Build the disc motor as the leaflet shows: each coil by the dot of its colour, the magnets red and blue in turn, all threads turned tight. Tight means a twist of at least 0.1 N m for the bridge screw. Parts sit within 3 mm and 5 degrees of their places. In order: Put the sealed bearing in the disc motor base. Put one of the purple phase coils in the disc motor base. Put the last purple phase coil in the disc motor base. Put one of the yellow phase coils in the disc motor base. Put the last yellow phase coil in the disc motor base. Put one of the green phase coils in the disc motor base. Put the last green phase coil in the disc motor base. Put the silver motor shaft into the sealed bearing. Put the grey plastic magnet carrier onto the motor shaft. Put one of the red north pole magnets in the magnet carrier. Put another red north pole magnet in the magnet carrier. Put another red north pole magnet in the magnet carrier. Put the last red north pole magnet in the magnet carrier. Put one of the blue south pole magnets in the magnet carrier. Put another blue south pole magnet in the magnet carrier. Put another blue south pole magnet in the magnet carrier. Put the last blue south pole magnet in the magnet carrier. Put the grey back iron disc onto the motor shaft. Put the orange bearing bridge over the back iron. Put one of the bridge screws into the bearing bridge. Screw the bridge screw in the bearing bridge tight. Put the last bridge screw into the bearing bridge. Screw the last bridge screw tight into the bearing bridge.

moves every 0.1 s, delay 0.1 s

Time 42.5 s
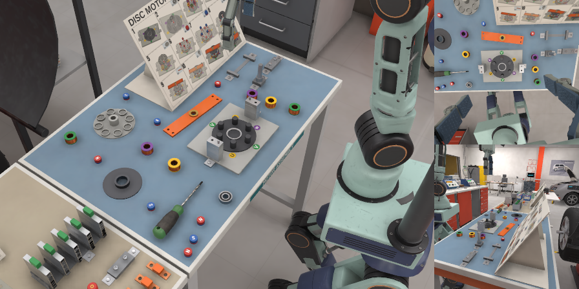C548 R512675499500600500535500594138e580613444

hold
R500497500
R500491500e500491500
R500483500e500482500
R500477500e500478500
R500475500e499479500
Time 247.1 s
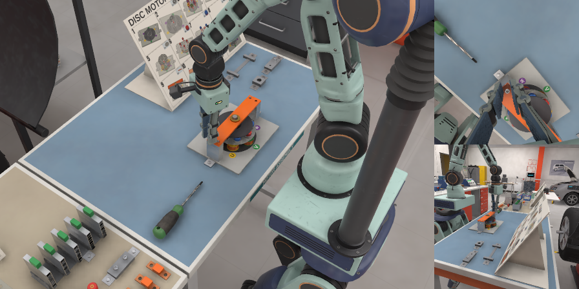C548 R495737473501600499451501587018e539599439

hold
hold
hold
hold
hold
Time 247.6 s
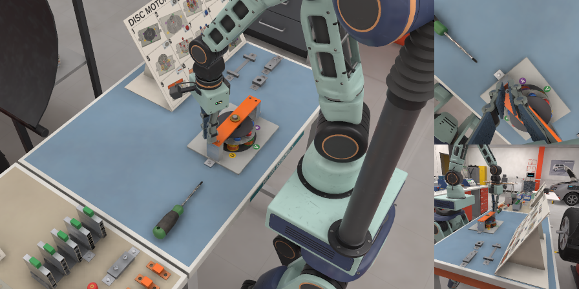C548 R495737473501600499451501587010e539599439

R500500500500502500500
R500500502500520500500
R499500503501542500500
R500500504501554500500
R500500504500557500500
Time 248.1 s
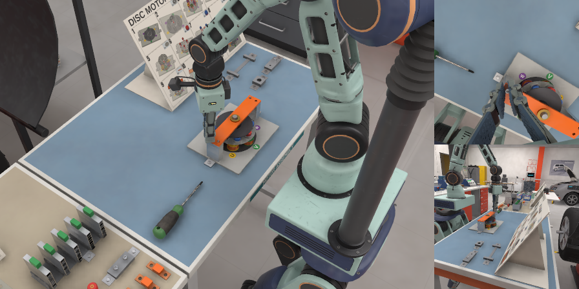C548 R495737473501600500491501600009e538599438

R501500504500557500500
R502500504501557500500
R503500503501557500500e494501491
R503500502500557500500
R503500502500556499500
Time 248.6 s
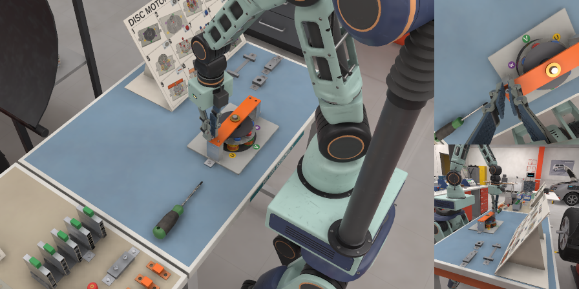C548 R496737475500600499584501554009e536599435

R504500501500556499500
R502500500500538500500
R501500500500514500500
hold
hold
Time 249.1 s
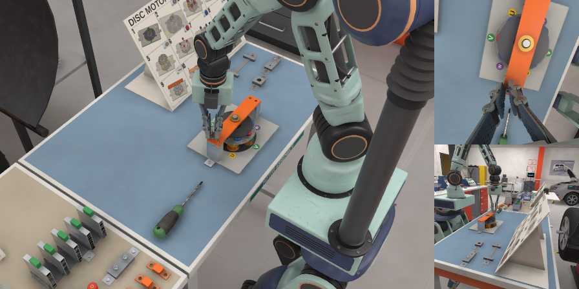C548 R497737476500600499600500491009e534600432

R500500500500500500510
R500500500500500499508
hold
R500500500500500500500
R500500500500491500500
R498500500500469500500
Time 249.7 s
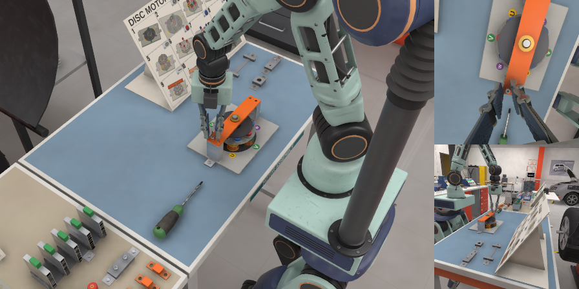C548 R497736476500600500600500491018e534600432

R496499500500451500500
R496499499500443501500
R497500498500442500500
R498500497500444500500
R498500496499443500500
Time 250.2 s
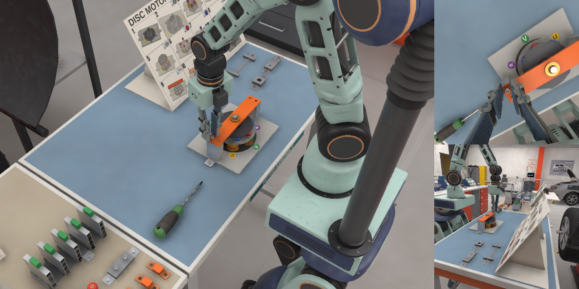C548 R496736475500600500572500569018e536599436

R499500496499443500500e503500503
R499500497500443500500
R500501496500442500500
R501501497500452500500
R501500498500474500500
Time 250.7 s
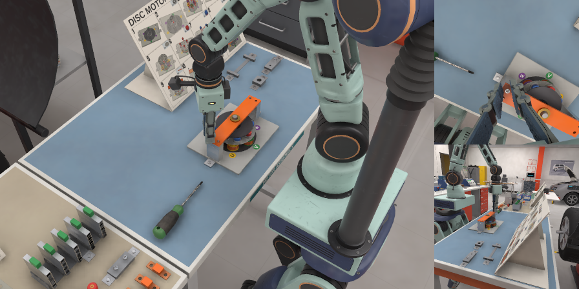C548 R495736473501600500472501596018e539599438

hold
R500500500
hold
R500500500500500500483
R500500500
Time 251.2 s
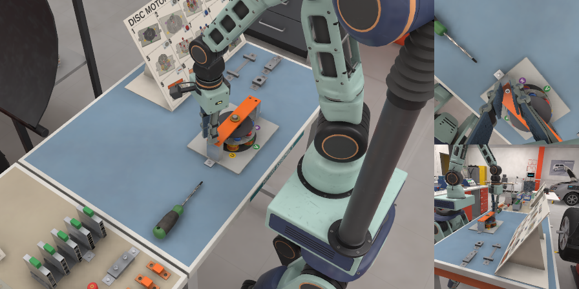C548 R496737473501600500451501587018e539598439

hold
hold
hold
hold
R500500501500509500500
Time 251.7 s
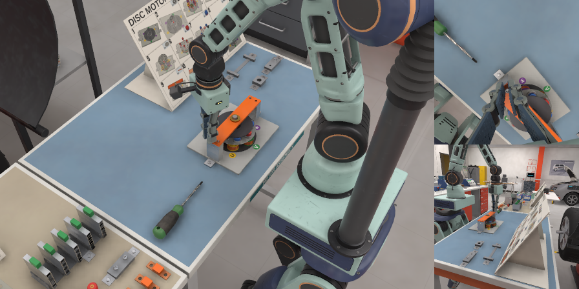C548 R496737473501600500451501587009e539598439

R499500502500531500500
R499500504500550500500
R500500504500556500500
R501500504500557500500
R501500504501557500500e494501492
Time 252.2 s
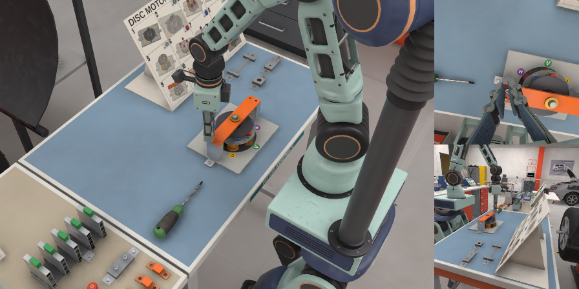C548 R495737474500600499523501597009e538599438

R502500503501557500500e493502491
R503500503500556500500
R503500502500557500500
R504500502500557499500
R503500501500548499500
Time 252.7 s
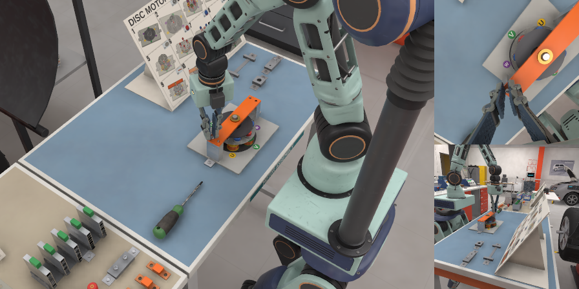C548 R497737475500600499597500524009e535599434

R502500501500526499500
hold
R500500500501501500500
hold
hold
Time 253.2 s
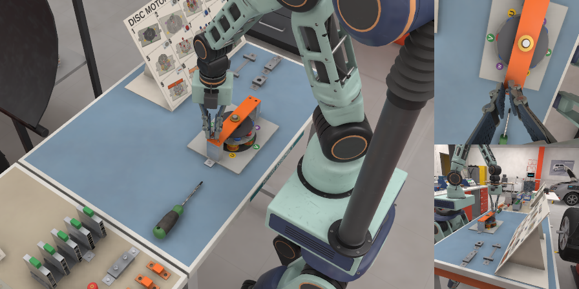C548 R497737475500600500600500490009e534600432

R500500501500499500510
R500500501500499500508
R500500500500500500500
hold
R499501500500491500500
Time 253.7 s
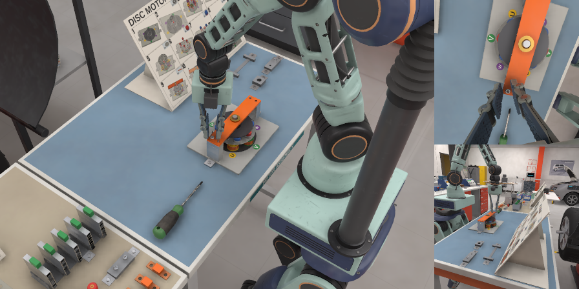C548 R497736476500600500600500491020e534600432

R498500500500469500500
R497500500500450500500
R496500499500444500500
R496499498500443500500
R497499497499443500500
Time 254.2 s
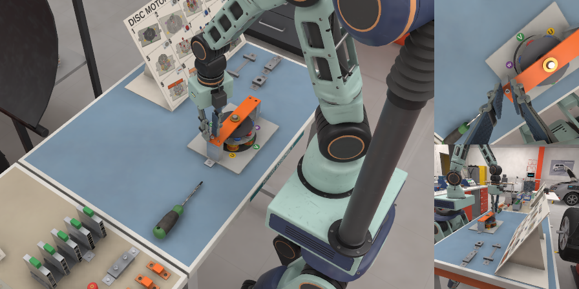C548 R496736475500600500579500561018e536599435

R498500496499443500500e503499503
R499500496500443500500
R500500496500443500500
R501501497500444500500
R501501497500452500500
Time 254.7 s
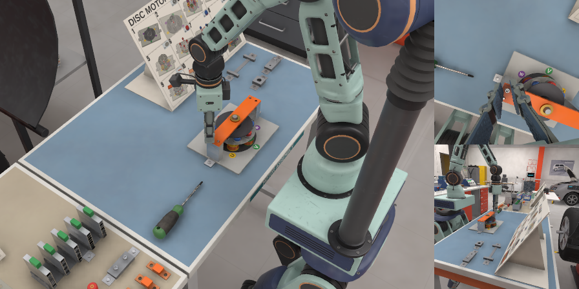C548 R495736473501600500482500598018e538599438

R500500498500474500500
R500500499
hold
hold
R500500500500500500482
hold
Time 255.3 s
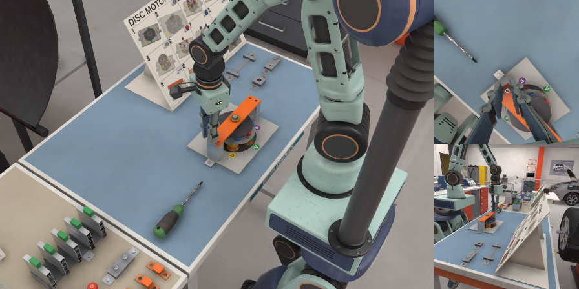C548 R495736473501600500451500587018e539598439

hold
hold
hold
hold
R500500501500509500500
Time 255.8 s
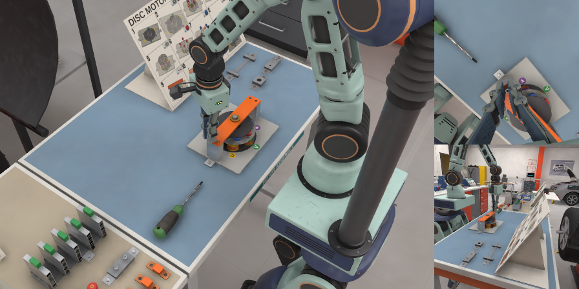C548 R496737473501600500451500587009e539598439

R499500503500532500500
R499500504500550500500
R500500504500556500500
R501500504500557500500
R501500504501557500500e494501492
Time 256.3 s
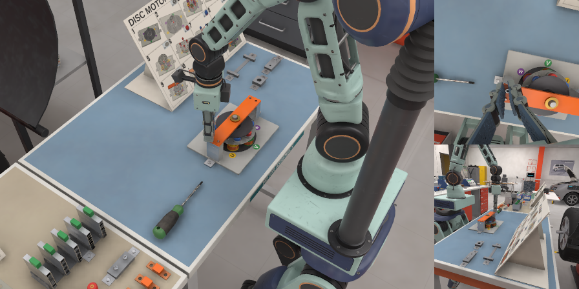C548 R495737474500600499523501597009e538599438

R502500504501557500500e493502490
R503500503501556500500
R503500502500557499500
R504500502500557499500
R503500501500548500500
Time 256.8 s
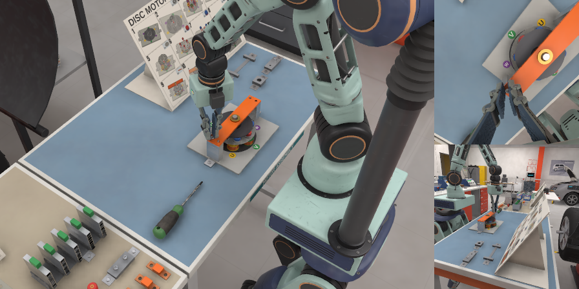C548 R497737475500600499597500525009e535600434

R502500501501526500500
hold
hold
R500500501500500500510
R500500501500500500508
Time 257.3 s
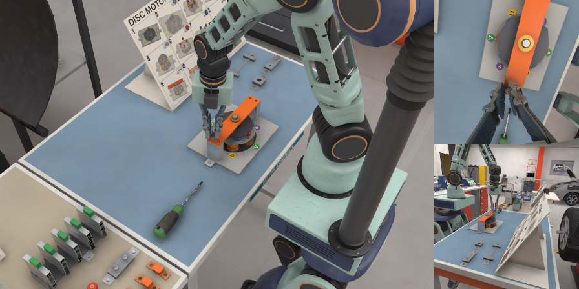C548 R497737476500600500600500491009e534600432

hold
hold
R499501499500498500500
R498500499500480500500
R497500499500457500500
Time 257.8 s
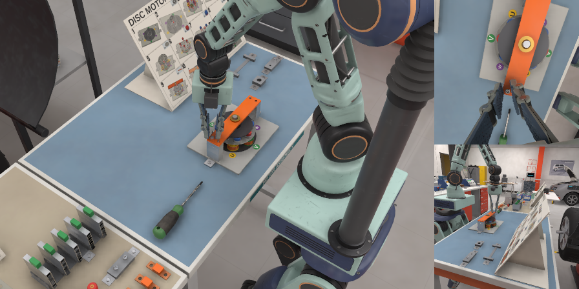C548 R497736476500600500600500495017e534600432

R497500499500446500500
R497500499500443500500
R497500498500442500500
R497499497500443500500
R498500496500443500500
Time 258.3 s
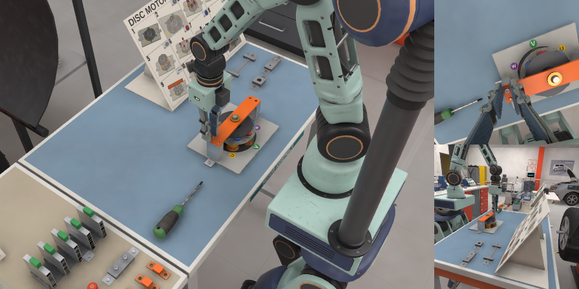C548 R496736475500600500555500584017e537599436

R499500496500444500500
R500500496499444500500
R501501496499445500500e502499502
R501501498500462500500
R500500499500485500500
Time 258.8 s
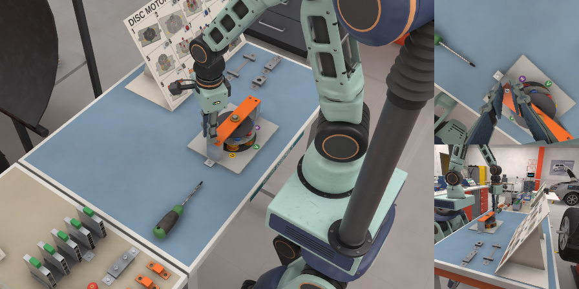C548 R495737473500600499456501590017e539599439

hold
hold
R500500500500501500483
hold
hold
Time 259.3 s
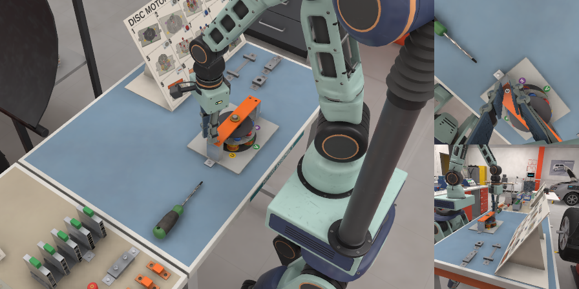C548 R495737473500600499451501587013e539599439

hold
hold
hold
R500500500500501500500
R499500501500519500500
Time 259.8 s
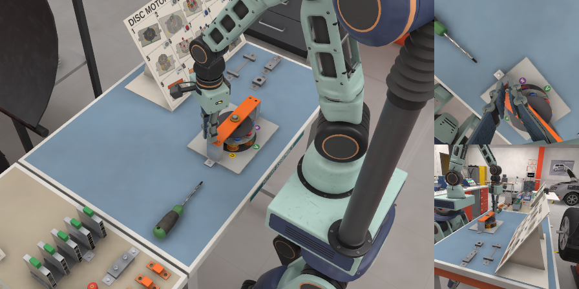C548 R496737473500600499452501587009e539599439

R499500503500542500500
R499500504501554500500
R500500504501557500500
R501500504500558500500
R501500504500557500500
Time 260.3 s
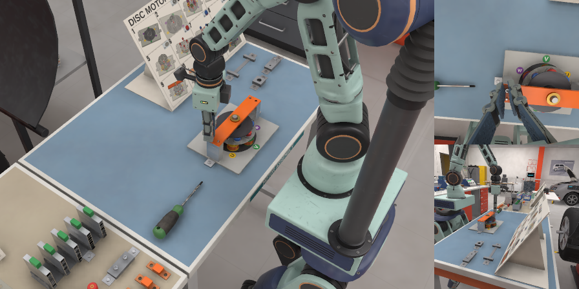C548 R495737474500600499534500594009e537599437

R502500503500556500500
R503500503501556499500e493502490
R503500502501557499500
R503500501500555500500
R502500501500538500500
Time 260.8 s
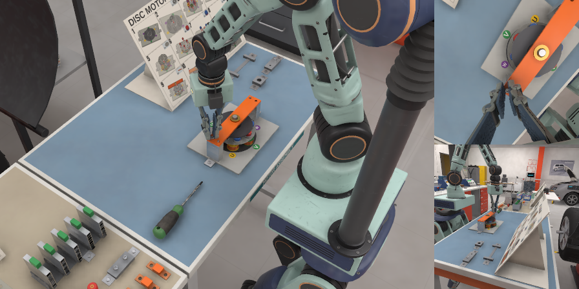C548 R497737475500600499599500514009e534600433

R501500501500514499500
hold
R500500501501500500500
hold
hold
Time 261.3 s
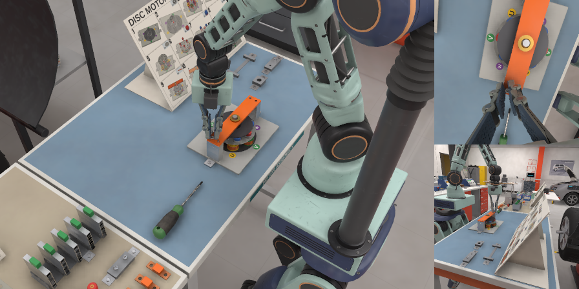C548 R497737475500600500600500490009e534600432

R500500501500499500510
R500500501500500500508
hold
hold
R500501499500497500500
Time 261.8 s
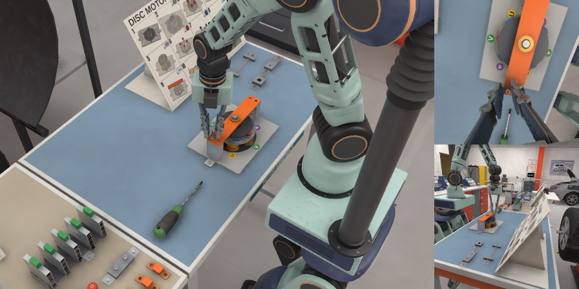C548 R497737476500600500599500490017e534600432

R499500499500480500500
R497500499500457500500
R496500500500445500500
R497500499500443500500
R497500497499444500500
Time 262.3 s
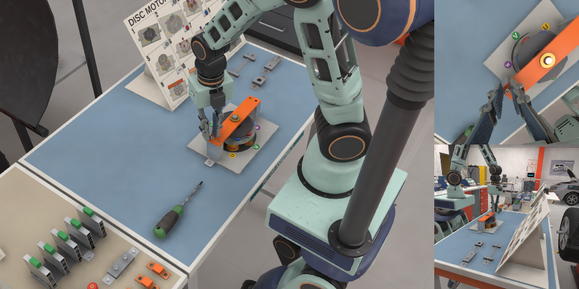C548 R496737475500600500585500552017e535599434

R497500497499443500500
R498500497500443500500
R500500496500443501500
R501500496500443500500e505499502
R501500496500444500500e503499501
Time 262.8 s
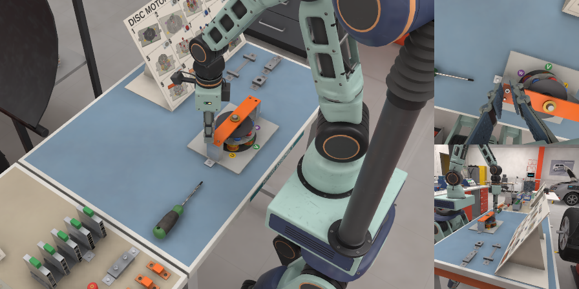C548 R495736474500600500494500600017e538599438

R500500497500462500500
R500500499500485500500
hold
hold
R500500500500501500483
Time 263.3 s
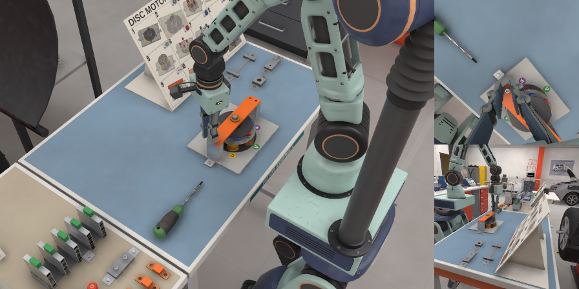C548 R495737473500600500451500587017e539598438

hold
hold
hold
hold
hold
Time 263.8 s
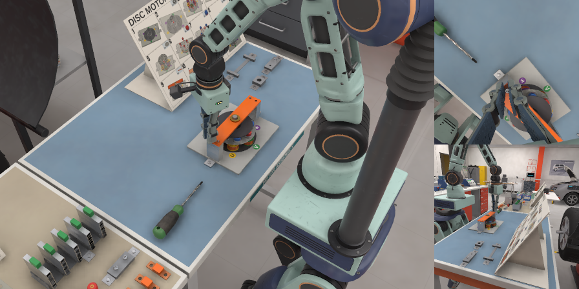C548 R496737473500600500451500587009e539598438

R500500501500509500500
R499500502500531500500
R499501504500549500500
R500501504500556500500
R501501504500557500500
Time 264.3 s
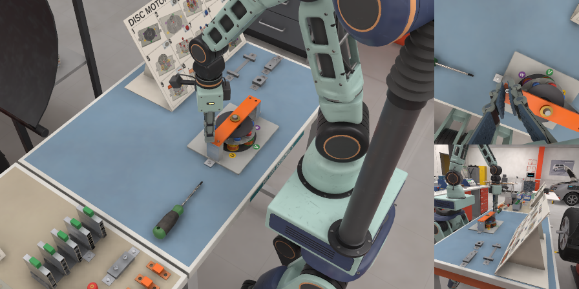C548 R495737474500600499502501600009e538599438

R501501504500557500500
R502500503500557500500
R503500503500557499500e493502491
R503500502500556499500
R504500501501557499500
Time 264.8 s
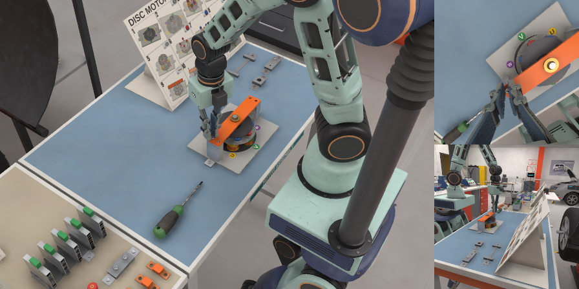C548 R496737475500600499590500545009e535599435

R503500501501548499500
R502500501500526500500
R500500500500507500500
hold
hold
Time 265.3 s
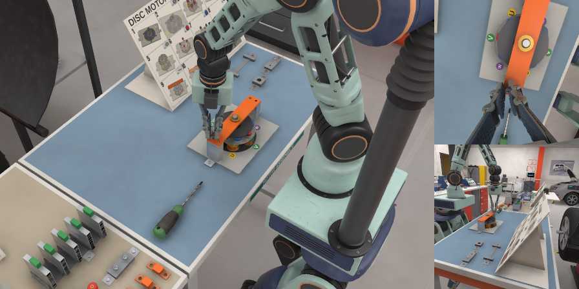C548 R497737475500600500600500490009e534600432

R500500501500500500510
R500500501500500500508
R500501500
hold
R500501499500491500500
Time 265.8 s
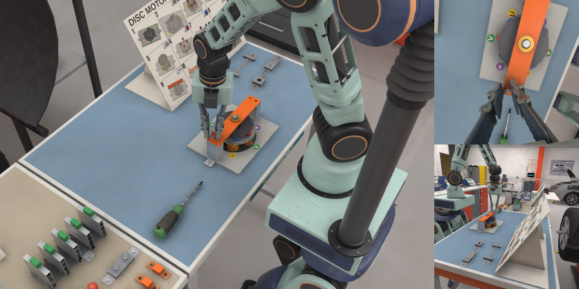C548 R497737476500600500600500490017e534600432

R498500499500468500500
R496500500500450500500
R496500499500444500500
R497500498500443500500
R498500497500443500500
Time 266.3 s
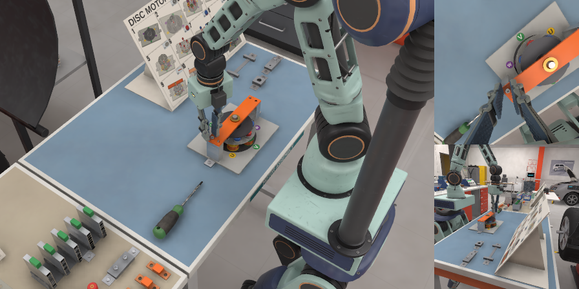C548 R496736475501600500579500561017e535599435

R498500497499444500500
R499500496499443500500
R499500496500443500500e504499502
R501500496500443500500e504499501
R501501496500452500500
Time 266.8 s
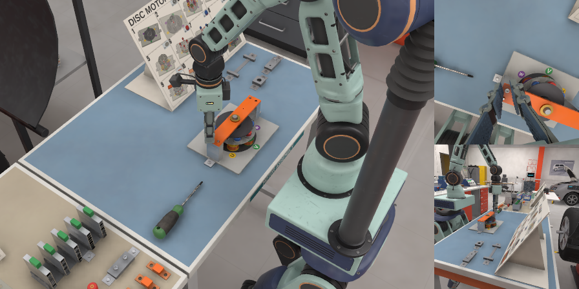C548 R495736473501600500483500598017e538599438

R501500499500475500500
R500500500500493500500
hold
hold
R500500500500500500483
hold
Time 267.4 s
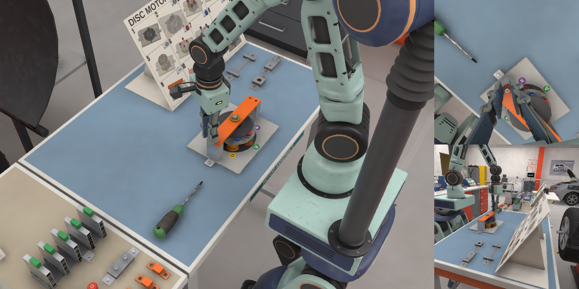C548 R495737473501600500451500587017e539599438

hold
hold
hold
hold
R500500501500509500500
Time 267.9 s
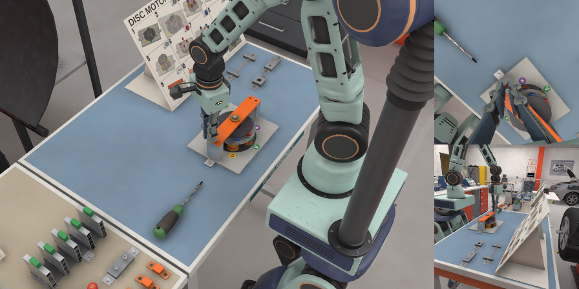C548 R496737473501600500451500587009e539599438

R499500502500531500500
R499501504500550500500
R500501504500556500500
R500501504500557500500
R501501504500557500500
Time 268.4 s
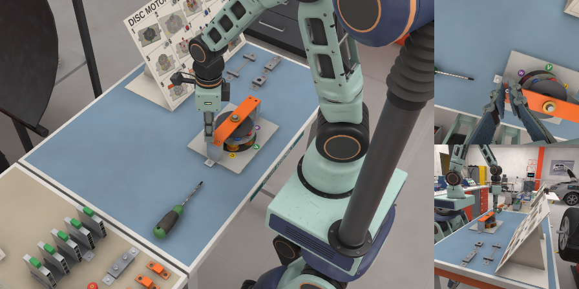C548 R495737474501600499513500599009e537599437

R502501504501556500500e494501492
R503501503501557500500e494501490
R503501502501556500500
R503501502500557500500
R503500501500547500500
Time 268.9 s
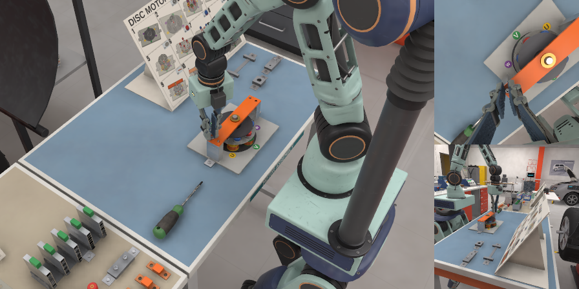C548 R497737475500600499594500534009e535600434

R502500501500525499500
R500500501500508499500
hold
hold
R500500501501499500510
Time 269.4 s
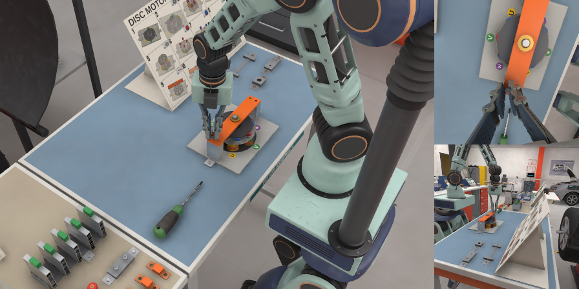C548 R497737475500600499599499490009e533600432

R500500501501499500508
R500501500
hold
R499501499500491500500
R498500499500468500500
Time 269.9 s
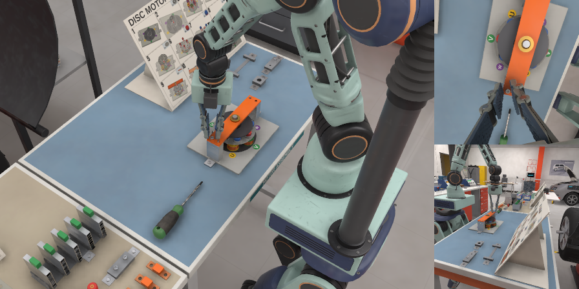C548 R497737476500600500600500490017e533600432

R497500499500450500500
R497500499499444500500
R497500498499442500500
R497500497500443501500
R498500496500443501500
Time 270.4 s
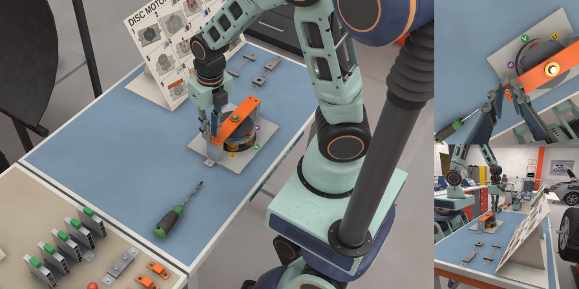C548 R496736475501600499572500570017e536599436

R499500496500443500500
R499500496500443500500e502500502
R500501496500444500500
R501501497500452500500
R501501499500474500500
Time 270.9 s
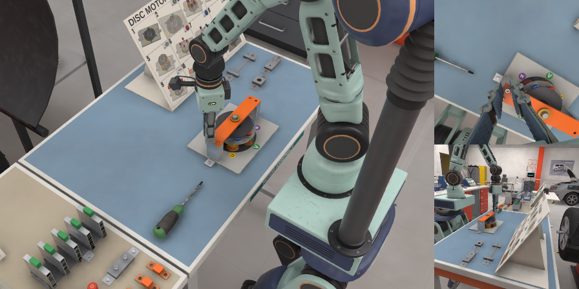C548 R495737473500600500472500596017e539599438

hold
hold
R500501500500501500483
hold
hold
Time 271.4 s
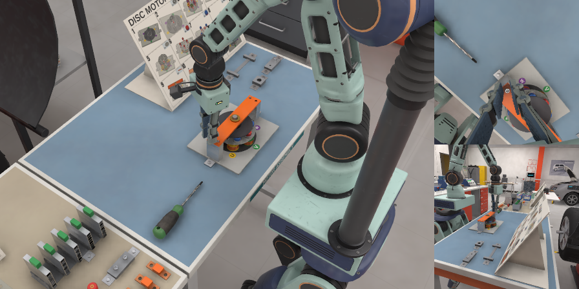C548 R495737473500600500451500587015e539598438

R500500500500500500500
hold
hold
R500500501500502500500
R500500502500520500500
